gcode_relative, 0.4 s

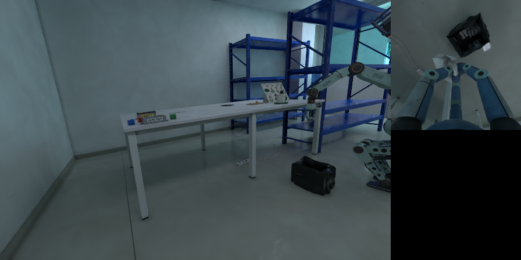R 468 392 628, -1 0 -100, -44 90 0, 3, tips 0 -8 149, 8 6 148, -8 5 148. Base. Camera -283 2129 947, 84 -50 -22, -52 -85 -7

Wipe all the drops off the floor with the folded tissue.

G91 G1 X0.0 Y0.0 Z0.0 A0.0 B0.0 C0.0 S0.0
